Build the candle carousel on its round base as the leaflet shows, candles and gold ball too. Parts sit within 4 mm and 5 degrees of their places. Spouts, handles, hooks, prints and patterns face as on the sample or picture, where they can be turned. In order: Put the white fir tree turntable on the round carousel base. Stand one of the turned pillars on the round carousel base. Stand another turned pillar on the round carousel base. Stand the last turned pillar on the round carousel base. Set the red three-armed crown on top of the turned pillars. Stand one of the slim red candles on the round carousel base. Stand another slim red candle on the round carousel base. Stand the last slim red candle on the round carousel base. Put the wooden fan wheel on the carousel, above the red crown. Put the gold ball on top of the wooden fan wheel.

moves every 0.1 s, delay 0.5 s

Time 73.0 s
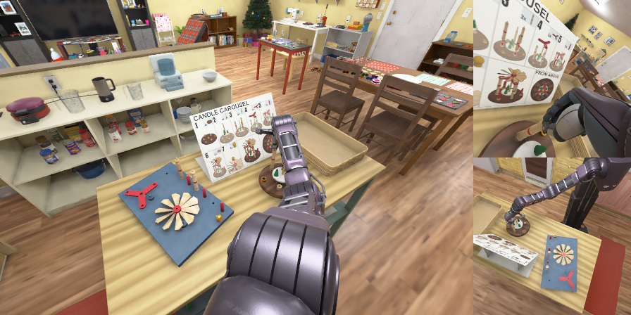C543 R541632411500600502526498597000t513531604i519542603m505543604r492535549l482534545e542603322 E434542

Rt501516494i498496499m499495498
Rt500515494i498496499
Rt500514495i499497499m499495498
Rt501513495m500496498r499500499
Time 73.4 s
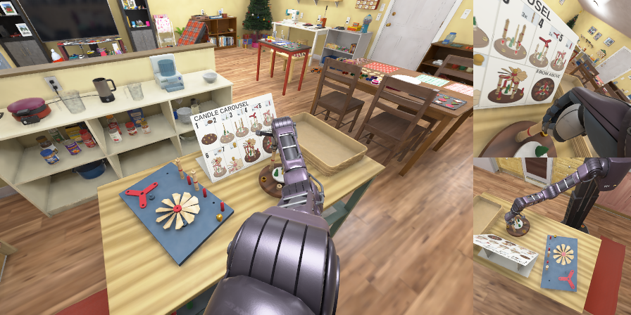C543 R542634412500600502526498597000t514531604i519541603m505543603r492536548l481535543e542603323 E434542

hold
R501518498t501512496i499498500m500497499
R501514498t500507498i500502501m500501500r500500501l500499501
R500508498t499498500i501509502m500509502r501498503l501499502
R500503498t499491501i501515502m500514502r500498505l501499504
R500498499t499490501i502516502m500513502r500499504l501498505
R500493498i501515502m501512502
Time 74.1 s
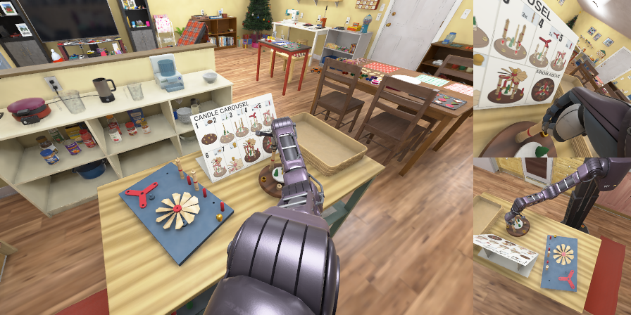C542 R542634412500600503526498597000t514531604i519541603m505543603r491536547l481535543e541603323 E434542

R499490498t500497500i500511501m501508501r500500502
R499489498i499501500m500502500l500500502
R499492498i500497500m500498500r500500502
hold
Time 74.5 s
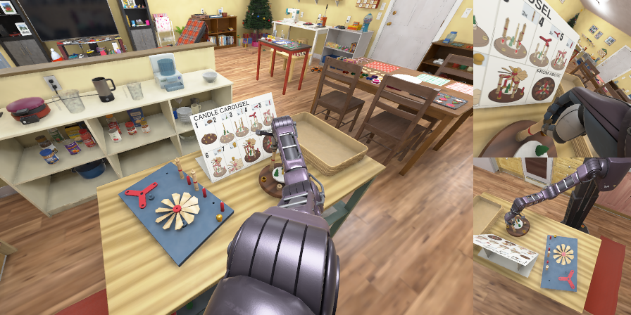C543 R542634410500600500526500597020t513523605i520555605m505555605r491534552l482533548e542603321 E434542

Ri500498500m500498500r500500501
Rr500500501
hold
hold
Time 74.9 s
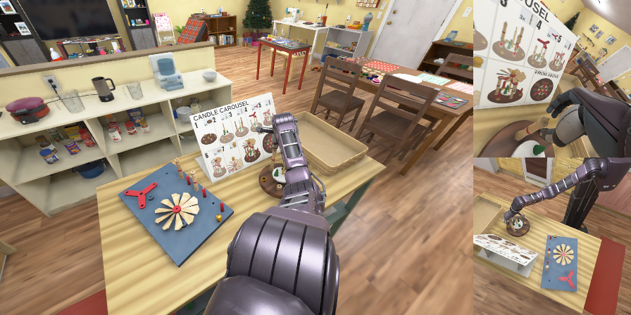C543 R542630409500600500526500597025t513522604i520559605m505559605r492534554l482533550e542602321 E434542

R495494498500499500500t500490500i500511500m500510500
R490489496500497500500e504496501
R481485494500494500500e509493500
R472484490500491500500e514490499
R462485487500489500500e517487500
R454486485500486500500t500499500e518482502
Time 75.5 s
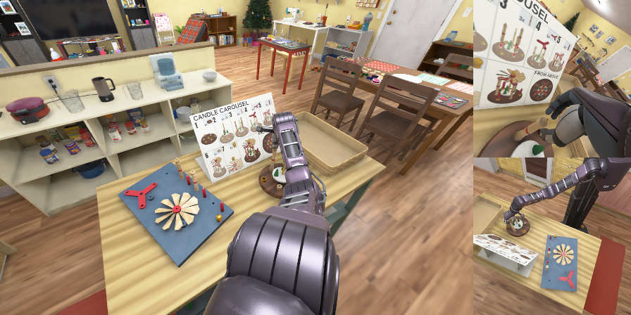C543 R542630409500600500526500597024t513521604i520557606m505558606r492534555l482533550e542602321 E434542

R448489483500483500500e517478505
R445492482500482500500e514474508
R443496482500481501500e510471511
R443499481499480501500e503473513
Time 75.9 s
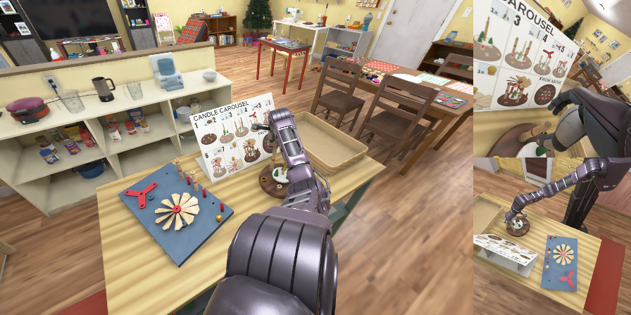C543 R531624406500600500515500599044t513512604i520568606m505567606r492534555l482533550e547599321 E434542

R442502481499479501500e495480514
R442504481500479501500
R443506482500480501500
R444509482500480501500
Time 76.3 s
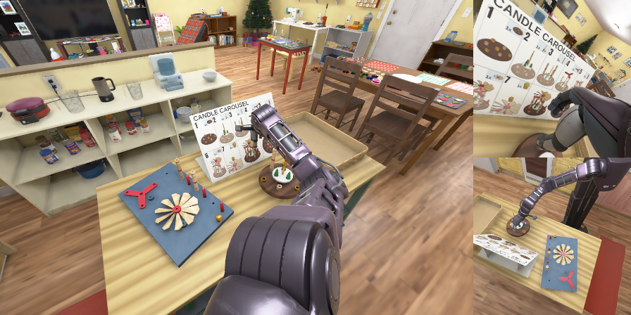C543 R510621400501600501491499600044t513511604i520568606m505567606r492534555l482533550e553589323 E434542

R444513482500481501500
R446515483500482501500
R455515486500485501500
R464515489500489501500
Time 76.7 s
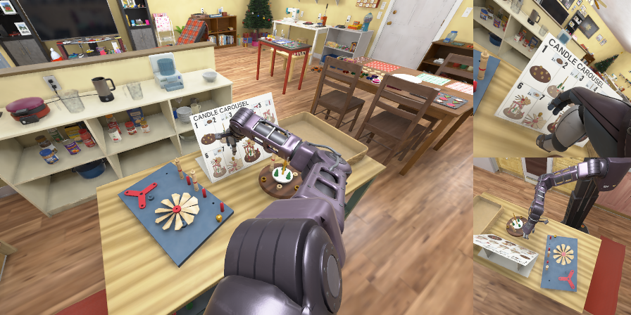C543 R491622393500600500467500594044t513511604i520568606m505567606r492534555l482533550e550583329 E434542

R474514492500492501500
R481512494501494501500
R488509495501496500500
R493506496500498500500
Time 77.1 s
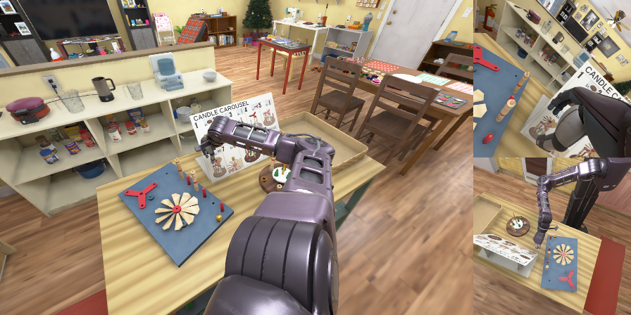C543 R469628386501600500444500583044t513511604i520568606m505567606r492534555l482533550e541577335 E434542

R497503498500499500500
R498502499
hold
hold
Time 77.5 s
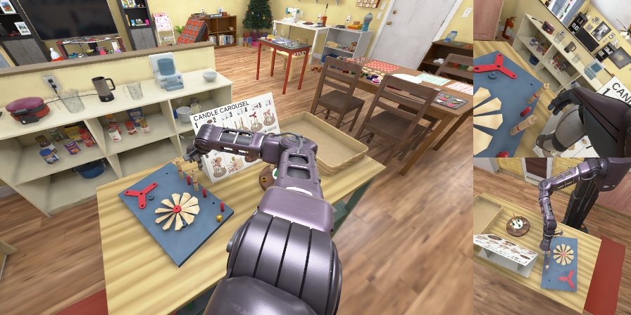C543 R460633383500600500436500576044t513511604i520568606m505567606r492534555l482533550e535582336 E434542

hold
R500504498t500512500i500488500m500488500
R499509496
R498514495t500512500i500487500m500487500
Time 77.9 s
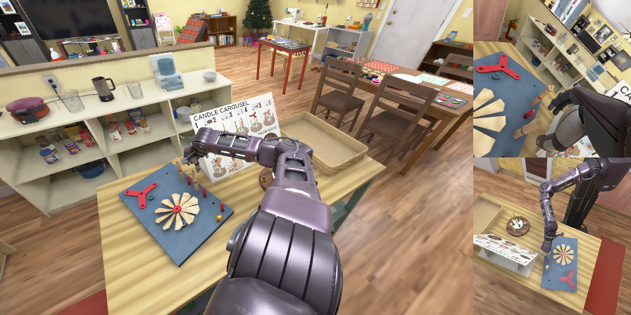C543 R458635383500600500435500576044t513511604i520568606m505567606r492534555l482533550e534583336 E434542

R497516495t500510500m500494500
R497515496t500503500i500494500m500494500
R497512497t500504500
R498509498t501503499i499497499m500498499
R499506498t501508497i499496498m500497498r500500498l500500498
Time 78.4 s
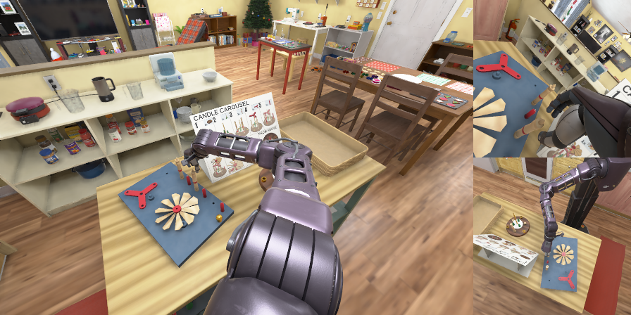C543 R458637382500600500435500576024t513521605i520558606m505557606r492534555l482533550e534585335 E434542

Rt502511496i499494498m500496497l501500498
Rr500500498
Rt502510497i499493498m499496499r500500498l501501498
Rr500500498l501500498
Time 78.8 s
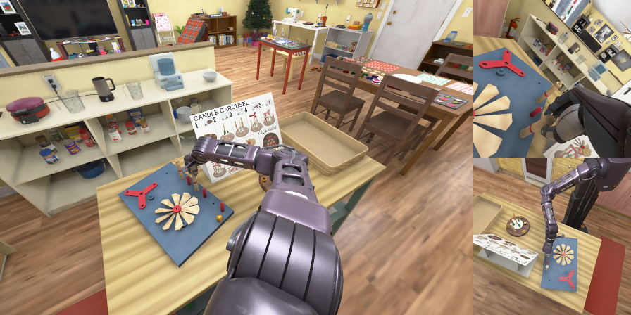C543 R457643381500600500435500576012t512526605i520552606m505550606r492534555l482533550e532589334 E434542

Rr500500498l500500498
hold
Rr500500498l500500498
hold
hold
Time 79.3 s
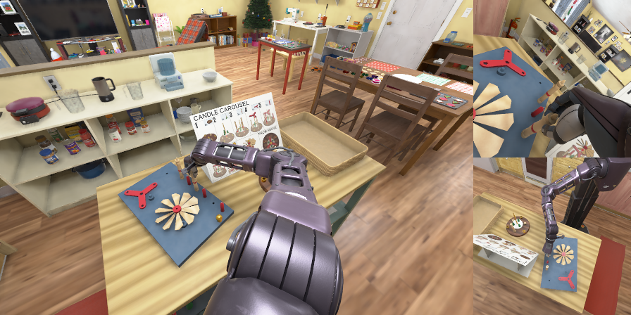C543 R457644381500600500435500576009t512528604i520551605m505548605r492534552l483533547e532589334 E434542

R500501499t501505499i499496499m500499500
R501501500t499500500i500499500m500499500r500500501l500500501
R502500500t500498500i500502500m500502500
R503499501t500496500i500504500m500504500
R504496503500501500500t501490500i500511500m500514500r500500501l500500501
R505494505500502500500t501485500i500515499m500518500r500500503l500500501
R508491506500504500500t500489500i500511499l500500501
R509488506500505500500i499506500r500500503l500500501
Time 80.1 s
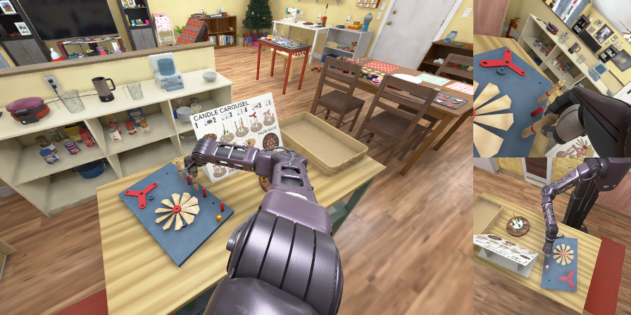C543 R457644381500600500435500576012t512526604i521552606m505548605r492534550l482533546e532589334 E434542

R505482503500506500500t500498500m501502500l500500501
R500479499500506500500r500500502l500500501
R494483495500505500500i500499500l501500501
R492490492500504500500l501500501
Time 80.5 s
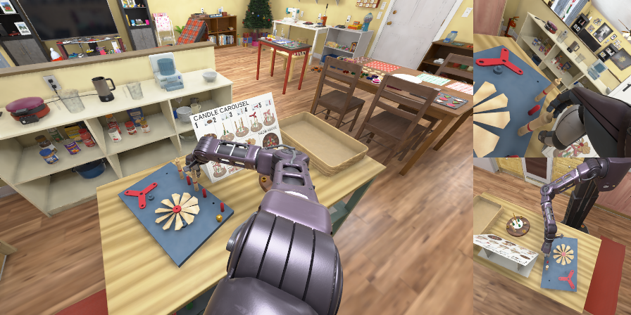C543 R460641384500600500437500578042t513513604i520567605m505567605r492534553l482533547e534587334 E434542

R492496493500503500500l500500501
R495500495l500500502
R497501497
R498501498
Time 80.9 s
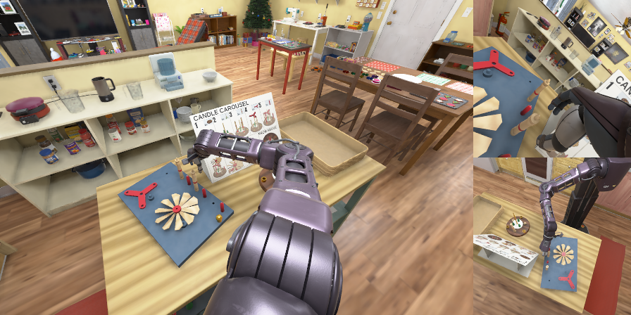C543 R460635384500600500443500582044t513511604i520568605m506568605r492534555l482533548e535584335 E434542

hold
hold
hold
R500504498t500512500i500488500m500489500
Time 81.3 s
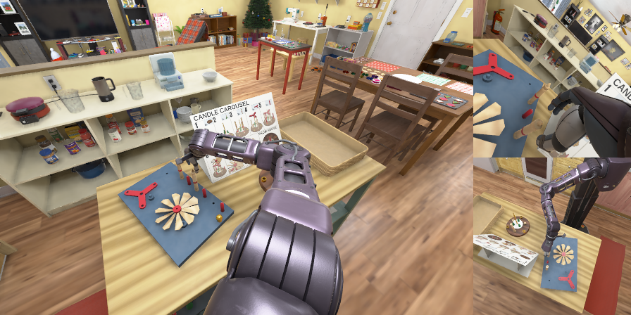C543 R458634382500600500445500584044t513511604i520567605m506568605r492534555l482533550e533585335 E434542

R499510497
R499515496t500511500i500488500m500488500
R498517497t500510500m500490500
R498516497t500503500i500494500m500496500
R497512497t500503500m500496500
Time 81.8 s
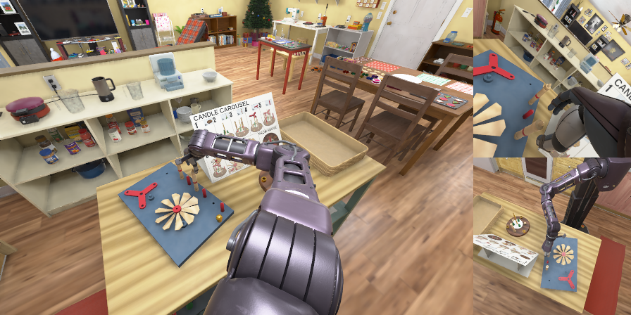C543 R458636382500600500445500584032t513517604i520561606m506562605r492534555l482533550e533586335 E434542

R498508497t500501499i500498499m500499499
R499505499t501507498i499498499m499497499r500500499l500500499
R499503499t501511496i499497498m499496498r500500497l500500498
Rt501511497i499496499l501500498
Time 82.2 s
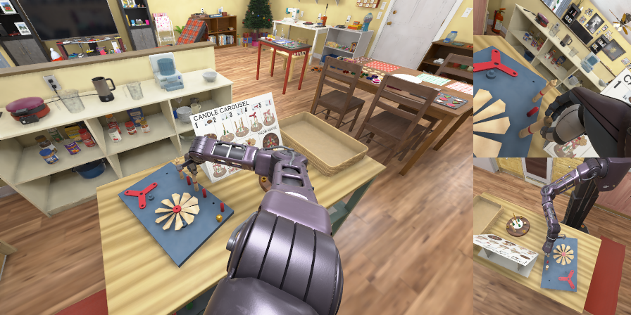C543 R458641381500600500445500584014t513526605i520553606m506552605r492534555l482533550e532590333 E434542

Rm500495498l501500498
R500501499i499495499r500500498l501500498
Rr500500498l500500498
Rr500500498l500500498
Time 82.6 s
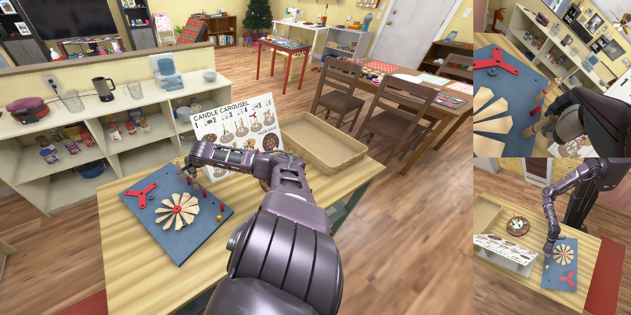C543 R457644381500600500445500584011t513527604i520551605m505551605r492534554l482533549e531591333 E434542

hold
Rr500500498l500500498
hold
R500500499t501515495i499493498m500493498r500501498l500501498
R500498499t501516494i499492497m500492497
R500496499t501517494i499491497
R499494499m499491496r499501499l500501499
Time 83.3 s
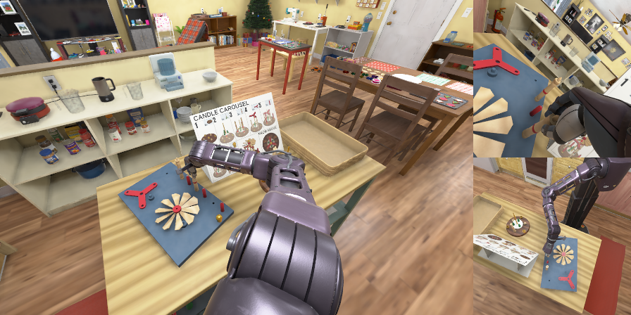C543 R457644381500600500445500584010t513528604i519551605m505551604r492534549l482533545e531591333 E434542

R499491498
R500489498
R503487499501501500500r500501499
R508486500500502500500
R517485500500503500500
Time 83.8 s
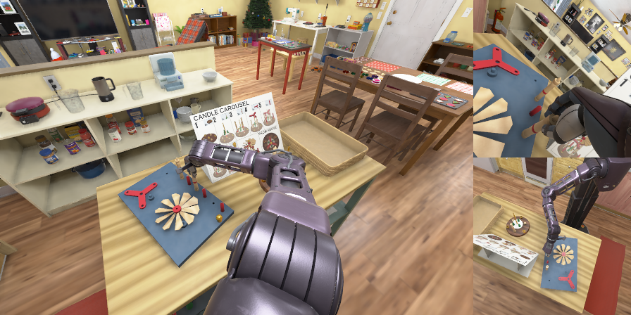C543 R457643381500600500445500584010t512528604i520550605m505550605r492535548l482534543e531591333 E434542

R526482500500504500500
R534481499500506500500
R542481498500507500500e534489489
R549482499500509500500
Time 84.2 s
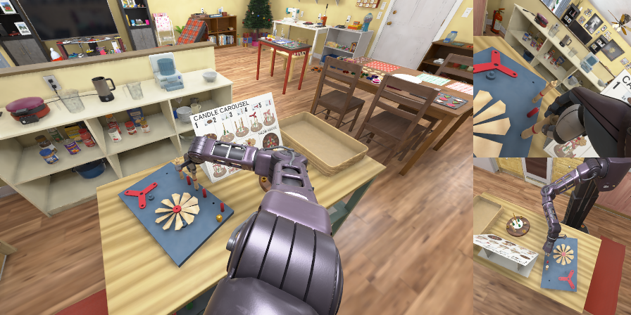C543 R458638381500600500446500584009t512528604i520550605m504550605r492536547l482535543e533588334 E434542

R555485500500510499500
R558487501500511499500
R559490501500511499500
R559493501500511499500
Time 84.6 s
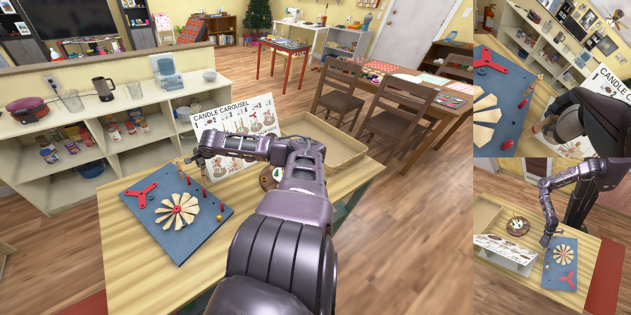C543 R471631381499600500453499588009t512528604i520550605m504550605r492536547l482535543e544579333 E434542

R558497500500512499500e525508471
R558500500499512500500
R558502500499511500500
R558505501500510499500e515511471
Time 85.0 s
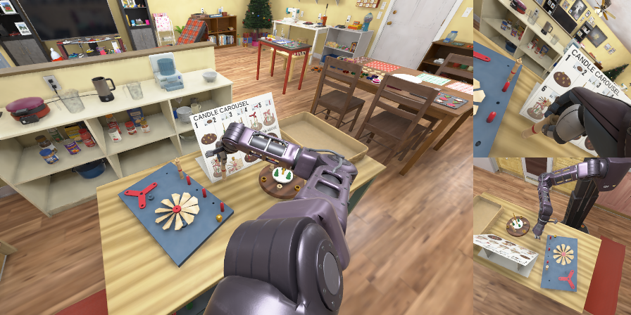C543 R493625382499600500466499594009t512528604i520550605m504550605r492536547l482535543e558586321 E434542

R557508501500510499500
R552511500500510499500
R544512500500508499500
R533512500500506500500
